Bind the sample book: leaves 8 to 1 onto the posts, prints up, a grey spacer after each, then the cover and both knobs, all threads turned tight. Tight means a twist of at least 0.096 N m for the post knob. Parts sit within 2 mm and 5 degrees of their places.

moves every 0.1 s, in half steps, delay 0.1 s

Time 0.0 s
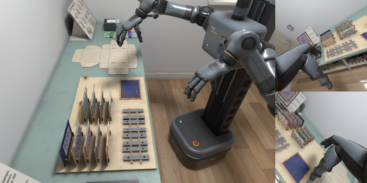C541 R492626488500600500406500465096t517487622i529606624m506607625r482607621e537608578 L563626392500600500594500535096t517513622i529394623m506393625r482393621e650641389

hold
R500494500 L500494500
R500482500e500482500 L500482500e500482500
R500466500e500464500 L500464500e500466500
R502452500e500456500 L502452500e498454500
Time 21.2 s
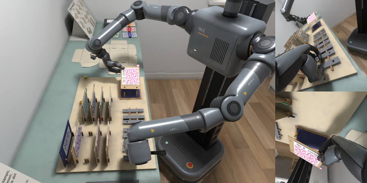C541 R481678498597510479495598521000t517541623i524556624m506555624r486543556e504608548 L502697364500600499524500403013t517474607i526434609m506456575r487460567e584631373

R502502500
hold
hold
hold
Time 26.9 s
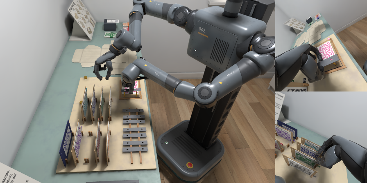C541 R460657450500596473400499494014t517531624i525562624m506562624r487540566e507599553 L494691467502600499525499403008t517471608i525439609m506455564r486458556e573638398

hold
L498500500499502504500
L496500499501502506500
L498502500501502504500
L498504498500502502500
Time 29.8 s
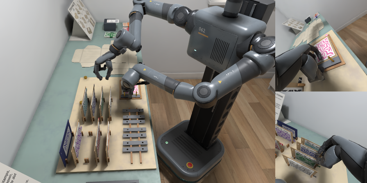C541 R460657450500596473400499494014t517531624i525562624m506562624r487540566e507599553 L493699467498600500523500403013t517474608i526434609m506456573r487460565e573638398

L500490500m500500501r500500501
L500472500
L501456496
L503458480
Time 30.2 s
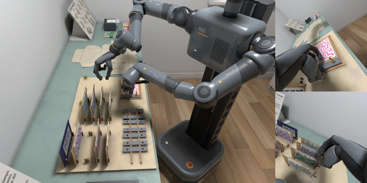C541 R460657450500596473400499494014t517531624i525562624m506562624r487540566e507599553 L493695467498600500523500403013t517474608i526434609m506456575r487460567e572637396

L505468458
L506482426
L510494400500502500500
L512498389
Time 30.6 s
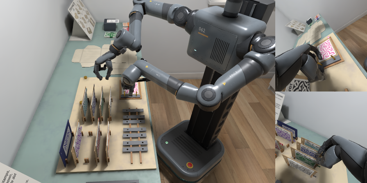C541 R460657450500596473400499494014t517531624i525562624m506562624r487540566e507599553 L494689455498600499524500403013t517474608i526434609m506456575r487460567e577636386

L512500389
R504504501 L512500389
R510512502 L510500388e528486456
R522530502 L510498388e525482460
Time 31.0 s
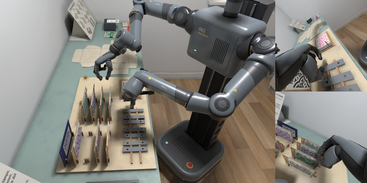C541 R461659450500596473400499494014t517531624i525562624m506562624r487540566e507600553 L497689427498600499523500403013t517474608i526434609m506456575r487460567e584635375

R532546501500500498500 L510498388
R528556501 L512500390500502498500
R518560501 L512500390
R508558499 L510500390
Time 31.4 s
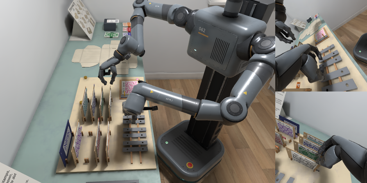C541 R467668450501596473400500494014t517531624i525562624m506562624r487540566e508606553 L499689405499600500522500402013t517474608i526434609m506456575r487460567e589632369

R502552500t500503500i500498500m500498500 L510506390
R500536500t500505500i500496500m500495500 L511522394
R500518500i500496500 L509538406
Rt500505500i500495500m500495500 L506544440
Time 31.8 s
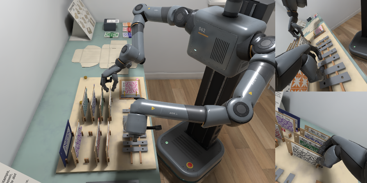C541 R467678450501596473400500494007t517535624i525559624m506558625r487540566e508612552 L501694379500600500522500402013t517474608i526434609m506456575r487460567e589630368

Rt500504500i500495500m500495500 L503540472
Rt500504500i500495500m500495500 L501526492
Rt500499500m500500499 L500510498
Rt501511496i500496498m500496497r500500499
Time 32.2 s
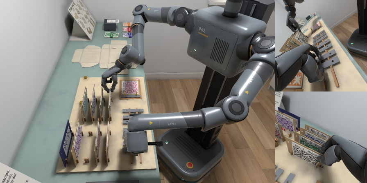C541 R467678450501596473400500494002t517537624i524555625m506555625r487540566e508612552 L501700375500600499522499402013t517474608i526434609m506456575r487460567e587630370

R500498500t502522491i499491496m500491495r500500497
R500484500t504529486i499488494m500487494
R500464500t504527487i499487494r500500497
R500442500r500500497e497456506
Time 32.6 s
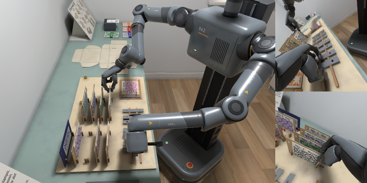C541 R467675450501596473400500494000t517540623i524555624m506555624r487540563e508610553 L501700375500600499522499402013t517474608i526434609m506456575r487460567e587630370

R502428500t504526488r500500497
R502446500r500500497
R502474500
R500490500i499486494r500501498
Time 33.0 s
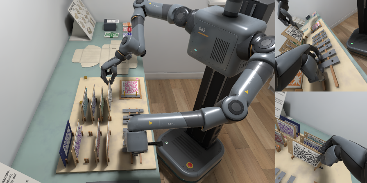C541 R467664450501596473400499494000t517540623i524555624m506554624r487540560e508602554 L501700375500600499522499402013t517474608i526434609m506456575r487460567e587630370

hold
hold
Rr500501498
hold
hold
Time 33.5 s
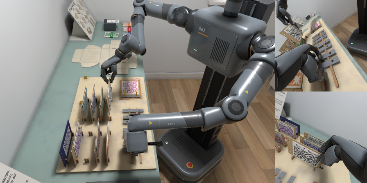C541 R467663450501596473400500494000t517540623i524555624m506554624r487541557e508602554 L501700375500600499522499402013t517474608i526434609m506456575r487460567e587630370

R499494504501500496500
R501488508502502490500
R503486521504502478500
R507488534505502468500
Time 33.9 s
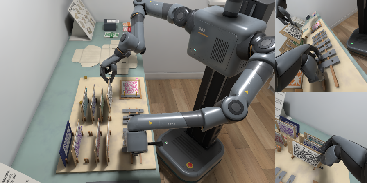C541 R468662453509596474400508495000t517540623i524555624m506554624r487542557e508597554 L501700375500600499522499402013t517474608i526434609m506456575r487460567e587630370

R507490542506504464500
R509496546506504463500
R508500548506504463500
R508502548506504463500
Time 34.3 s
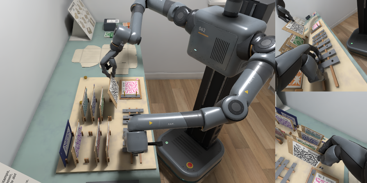C541 R470660461531592477405532499000t517540623i524555624m506554624r487542557e512587557 L501700375500600499522499402013t517474608i526434609m506456575r487460567e587630370

R509502546507504461500
R509502546507504461500
R509502546508504463500
R511502546508504463500
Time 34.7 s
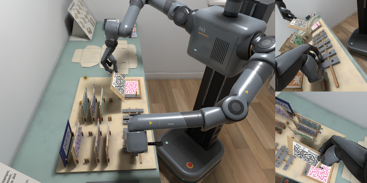C541 R473661473559578480421561505000t517540623i524555624m506554624r487542557e513584557 L501700375500600499522499402013t517474608i526434609m506456575r487460567e587630370

R511504546507504461500
R510510548507504461500
R510522548506502463500
R510532548508502463500
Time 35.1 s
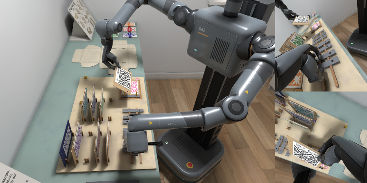C541 R476662484578559481441580510000t517540623i524555624m506554624r487542557e512586556 L501700375500600499522499402013t517474608i526434609m506456575r487460567e587630370

R511540546508504461500
R511544546506504463500
R511548546506502463500
R510548540506502463500
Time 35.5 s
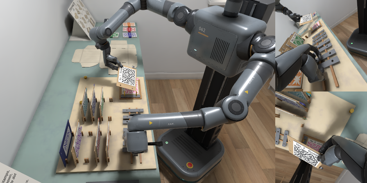C541 R479670493590539480464592515000t517540623i524555624m506554624r487542557e508596554 L501700375500600499522499402013t517474608i526434609m506456575r487460567e587630370

R506546525506504463500
R502540512508504467500
R501528504506502475500
R502518500503500484500
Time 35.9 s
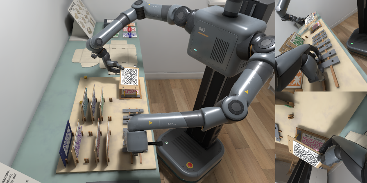C541 R480678498597514479490598520000t517540623i524555624m506554624r487542557e504609548 L501700375500600499522499402013t517474608i526434609m506456575r487460567e587630370

hold
hold
R500500502
hold
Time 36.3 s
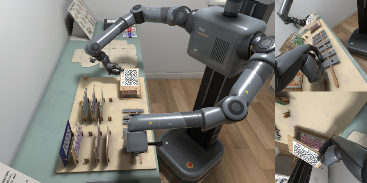C541 R480679498597510479495598520000t517540623i524555624m506554624r487542557e504610547 L501700375500600499522499402013t517474608i526434609m506456575r487460567e587630370

R500500500
hold
hold
R502504498500498502500 L500502500
R504510499499496504500 L498504498500498502500
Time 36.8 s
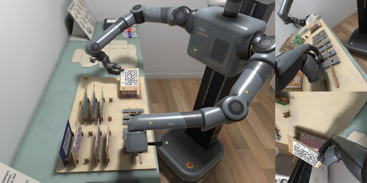C541 R480680498597510480494598520000t517540623i524555624m506554624r487542557e504611547 L501700375500600499522499402013t517474608i526434609m506456575r487460567e586630370

R504514499 L498510498
R502516498502498502500 L500516498498498500500
R500514500 L500514500
R500512500500500502500 L500510498500498500500t501497500i500502500
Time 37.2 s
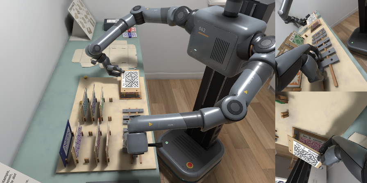C541 R481684497598512481492598521000t517540623i524555624m506554624r487542557e504612547 L501703375500600498523498403013t517474608i526434609m506456575r487460567e586631371

R500512500 L501506494t501495500i500505500
R500516500 L501504492
R500524500 L501504494i500504501
R500530500 L501502496t500503499i500500501
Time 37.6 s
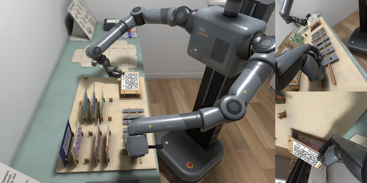C541 R481687498597513481491598520000t517540623i524555624m506554624r487542557e504614546 L501703374499600499524499403007t518470608i525438609m506456575r487460567e585631371

R500526500 Lt500500499i500502499m500500499r500500499
R500518500 Lt500499499i500503498m500500497r500500497
R500510500 Lt500496499i499504498
Lm500500497r500500497
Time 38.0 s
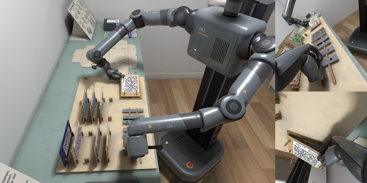C541 R481692498597513481491598520000t517540623i524555624m506554624r487542557e504617544 L501703373499600499524499403007t517471607i525439608m506456572r487460564e585631371

Li500504499m500500497r500500497
Lt501496499m500500497r500500497
Rt503519492i499488495m500491495r500501500 Lm500500497r500500497
Rt501507498i500496499m500497499 Li500505498m500500497r500500497
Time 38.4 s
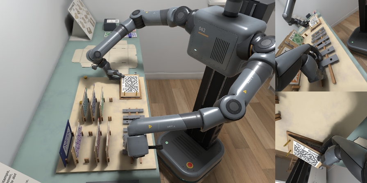C541 R481692498597513481491598520000t517540623i524555624m506554624r487542556e504617544 L501703373499600499524499403007t517471607i525439609m506456569r487460561e585631371

R500498500t500499500i500501500m500501500r500499500 L500498498
R500496500t500499500i500501500r500499500 L500492498m500500497r500499498
R501496504t500499500i500502500m500502500 L500482500
R500496514t500498500i500502500m500502500 L502470502e509490481
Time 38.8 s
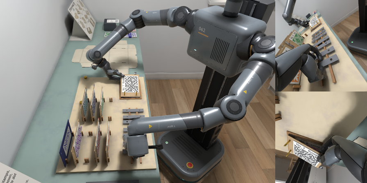C541 R481691498597513481491598520003t517537623i524557625m506556625r487541556e504616545 L501701373499600498524499403007t517471608i525439609m506456565r487459558e586631370

R500496526t500495500i500505500m500506500r500500502e501486508 L502462500t501495498m500499498r500499499
R499496544r500499505 L500458502
R497490556500500502500r500500506 L499460506
R498470546498500512500t500498500r500499506 L498466524
